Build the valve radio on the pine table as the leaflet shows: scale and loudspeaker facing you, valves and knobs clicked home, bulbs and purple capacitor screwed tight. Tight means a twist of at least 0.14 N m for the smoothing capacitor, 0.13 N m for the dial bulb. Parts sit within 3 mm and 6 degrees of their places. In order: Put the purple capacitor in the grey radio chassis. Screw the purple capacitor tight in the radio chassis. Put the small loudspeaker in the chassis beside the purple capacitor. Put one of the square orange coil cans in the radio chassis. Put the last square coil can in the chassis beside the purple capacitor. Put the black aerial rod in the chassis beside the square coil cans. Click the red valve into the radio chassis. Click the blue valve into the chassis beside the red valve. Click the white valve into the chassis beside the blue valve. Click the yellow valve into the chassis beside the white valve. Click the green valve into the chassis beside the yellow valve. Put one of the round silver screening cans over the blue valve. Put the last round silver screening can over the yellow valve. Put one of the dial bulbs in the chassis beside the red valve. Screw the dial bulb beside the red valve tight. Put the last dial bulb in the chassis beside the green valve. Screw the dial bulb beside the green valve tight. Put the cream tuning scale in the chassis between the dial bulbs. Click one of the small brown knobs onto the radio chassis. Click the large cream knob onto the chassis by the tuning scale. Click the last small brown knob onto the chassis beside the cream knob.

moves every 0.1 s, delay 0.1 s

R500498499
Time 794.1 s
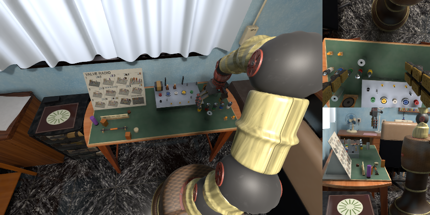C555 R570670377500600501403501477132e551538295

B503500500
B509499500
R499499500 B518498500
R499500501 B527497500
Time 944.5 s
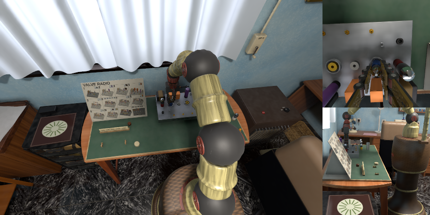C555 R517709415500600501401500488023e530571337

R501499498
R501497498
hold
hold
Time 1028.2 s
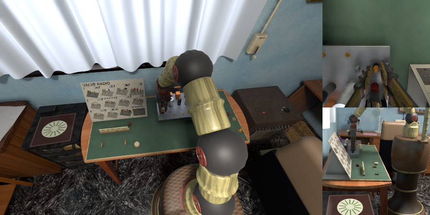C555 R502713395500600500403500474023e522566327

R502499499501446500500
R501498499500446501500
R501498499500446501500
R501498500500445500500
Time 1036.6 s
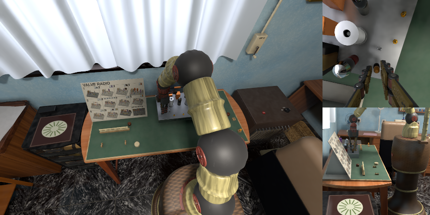C555 R502713395500600500541500409023e522566327

R501499499500500500477
hold
hold
hold
hold
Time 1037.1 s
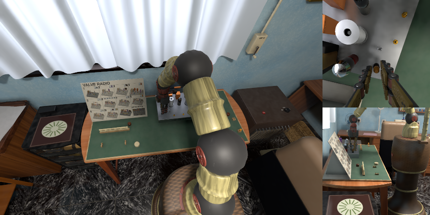C555 R502713395500600499542499409023e522566327

hold
R501498500
hold
hold
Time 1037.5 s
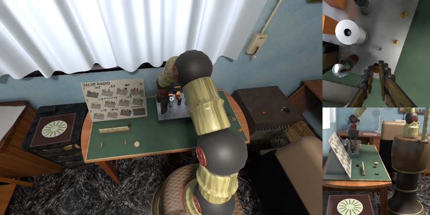C555 R502713395500600499542499409013e522566327

hold
R501498499501504500500
R501498499501522500500
R501498500500541500500
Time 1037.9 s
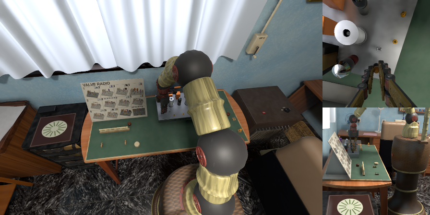C555 R502713395500600500538500407012e522566327

R501498500500552500500
R501498500500554500500
R501498500501554500500
R501498500501554499500
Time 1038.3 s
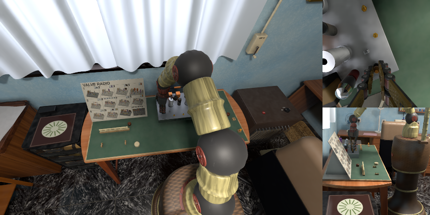C555 R502713395500600499467499406012e522566328

R501498500500554499500
R501497500500554500500
R501497500501554500500
R501497500501555499500
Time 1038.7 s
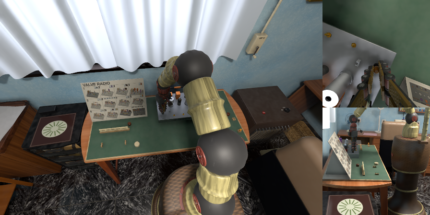C555 R502714395500600500411500455012e522566328

R501497500500555499500
R501497500500554500500
R501497500501554500500
R501497500501554499500
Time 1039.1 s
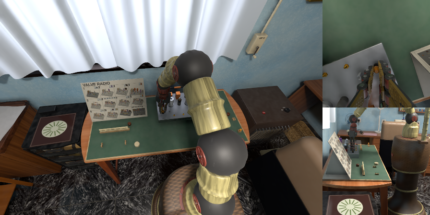C555 R502714395500600500405500530012e522566327

R501497501500554499500
R501497501500554500500
R501497501500555500500
R501497500501555499500
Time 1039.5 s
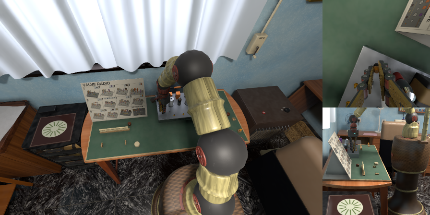C555 R502714395500600500453500588012e522566328

R501497500500554499500
R501497500500554499500
R502497501500555500500
R502497500501555499500
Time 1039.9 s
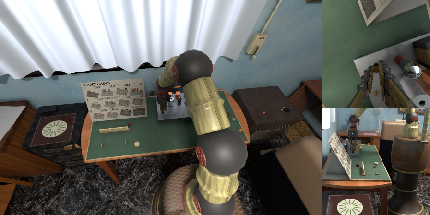C555 R502714395500600499528501596012e522566328

R501497500501555499500
R501497500500551499500
R501497500500534500500
hold
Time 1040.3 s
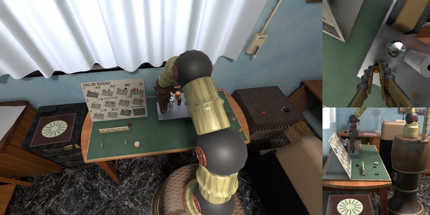C555 R502714395500600499584500554013e522566328

hold
hold
R502497500501500500510
hold
hold
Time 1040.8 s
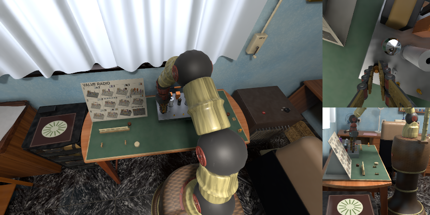C555 R502714395500600500587500549012e522566327

hold
R502498500500500500500
R501499499
hold
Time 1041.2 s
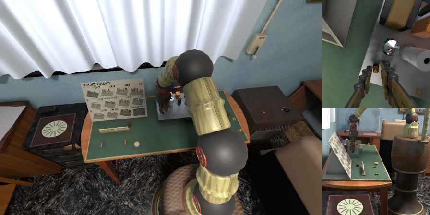C555 R502713395500600500587500549023e522566327

hold
hold
hold
hold
R501490499
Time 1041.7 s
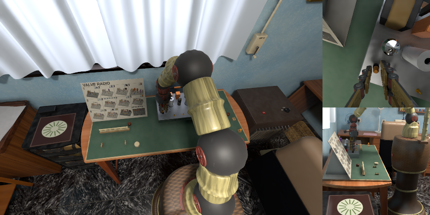C555 R502713395500600500587500549023e522566327

R502481499
R506472498500498500500
R513471496500495500500
R524477494500491500500
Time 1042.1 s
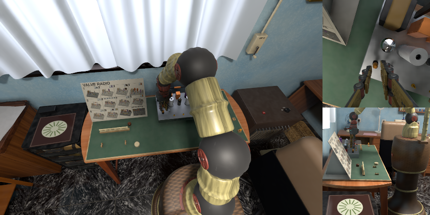C555 R504706394500600500586500550023e523562324

R534487492500487500514
R544497489500484500500
R549501488500482500500
R551502487500481500500
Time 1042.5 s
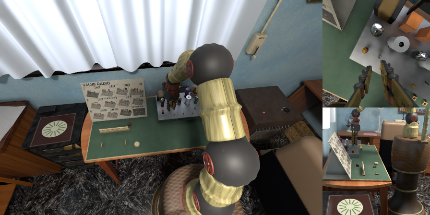C555 R518702392500600501575500566025e530557320

R551501488500480500500
R551502488500480500500
R551502487500480499500
R551502487500480499500
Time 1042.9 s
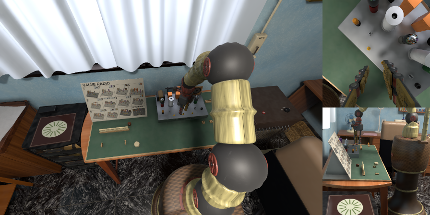C555 R538703387499600501554500584037e540555318

R551502488500480499500
R551502488500481499500
R550502487500481499500
R550502487500480499500
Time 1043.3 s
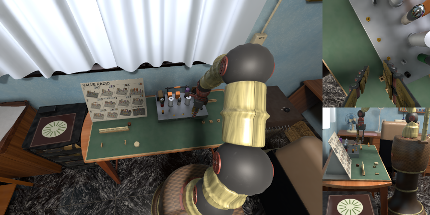C555 R559705382499600501529500596037e549555316

R550502488500480499500
R550502488500480499500
R550502488500480499500
R550502487500480499500
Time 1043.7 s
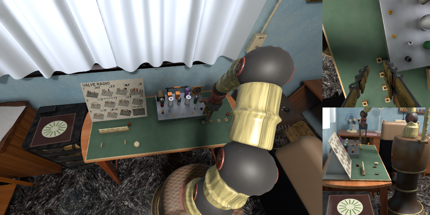C555 R580706378499600501500499600037e559555314

R550502487500481499500
R549502487500481499500
R549502488500480499500
R550502488500480499500
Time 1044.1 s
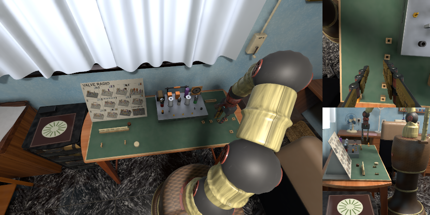C555 R600708373499600500473499596037e570557313

R550502488500480499500
R550501488500481499500
R549502488500481499500
R548503488501481499500
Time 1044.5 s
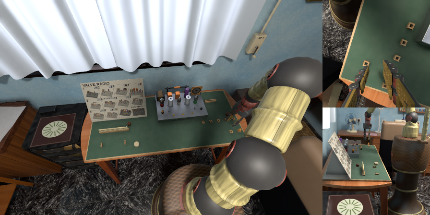C555 R621709368499600500447499585037e581560312

R544506489501482499500
R535512491500486499500
R525518493500490499500
R513519496500494499500
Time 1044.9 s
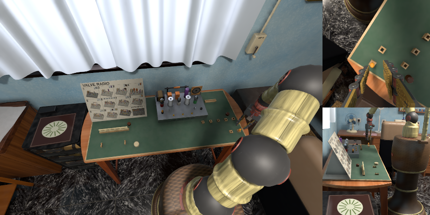C555 R637713364499600500429499571037e591565311

R505514498
R499506499
R498501499
hold
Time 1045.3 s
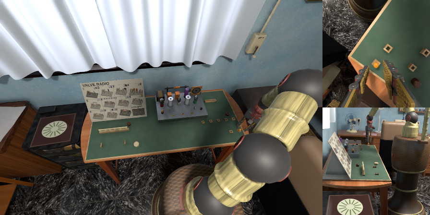C555 R640719364499600500427499568037e594570313

hold
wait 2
R498498499
hold
R498498498
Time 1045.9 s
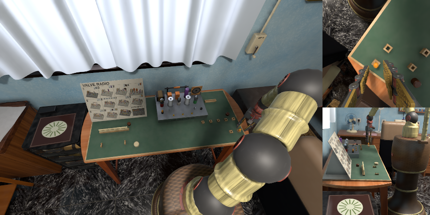C555 R640719364500600500427499568037e594570313

hold
hold
hold
R500507498
R500515498
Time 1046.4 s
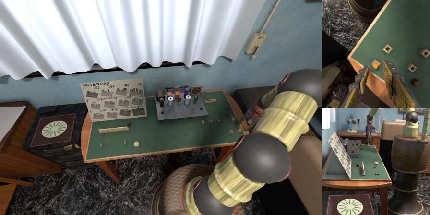C555 R640719364500600500427499568037e594570313

R500519497
R500514499500500499500
R499507499
R499500499
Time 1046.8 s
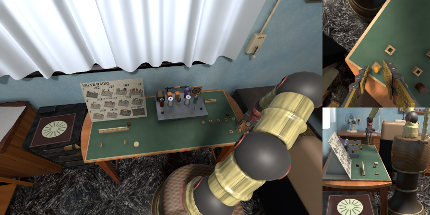C555 R640726363500600500427500568037e596574315

hold
R500498499501500500464
hold
R500498499500500500500
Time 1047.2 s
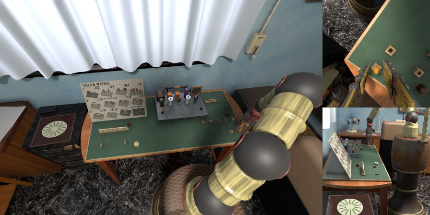C555 R640727363500600500427500568037e597575315

hold
R499498499
hold
hold
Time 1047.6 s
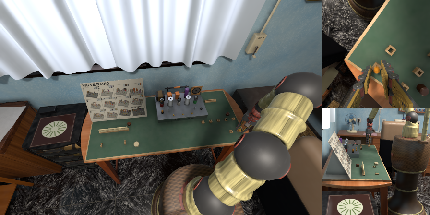C555 R640727363500600500427500568020e596575315

hold
hold
hold
hold
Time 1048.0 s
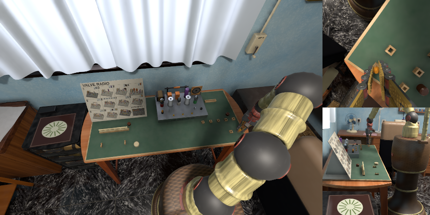C555 R640727363500600500427500568013e596575315

hold
R499490499
R498482500
R495473502500498500500
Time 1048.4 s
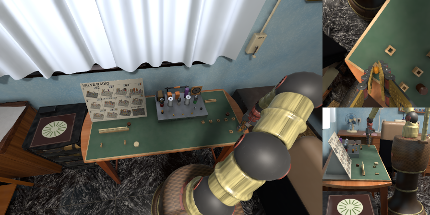C555 R640725363500600500427500568012e596574315

R489470505500495500500
R480472512500490500500
R470479517500486500500
R462486523500483501500
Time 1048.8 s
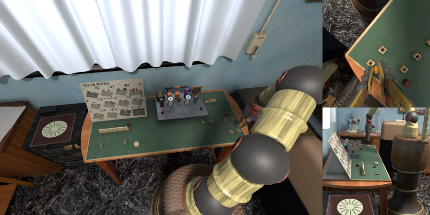C555 R634714367501600501420500561012e590567313

R458488526500481501500
R457489526500481501500
R457489526500480501500
R457489526500480501500
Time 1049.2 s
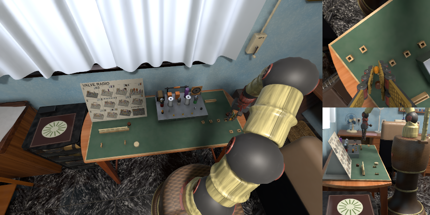C555 R617710377500600500407500538012e581564316

R457489527501480500500
R457489526501480501500
R457489526500480501500
R458489526500481501500
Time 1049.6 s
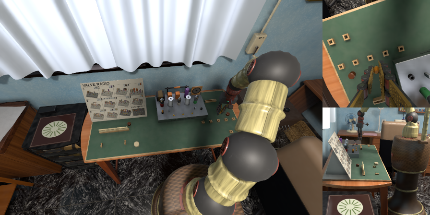C555 R600706389500600500400500510012e572562320

R458490526500481501500
R459492525501481501500
R461496523501482501500
R469506517501486500500
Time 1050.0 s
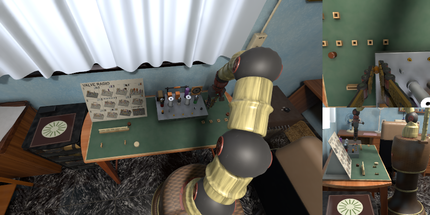C555 R583703400500600500402500482012e563562325

R480514512500490500500
R490518505
R497515501
R499507499
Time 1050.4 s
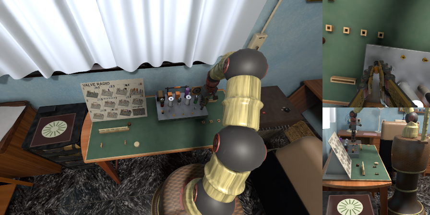C555 R576709404500600499404500471012e559567330

R500501498501500500500
hold
hold
R499500499
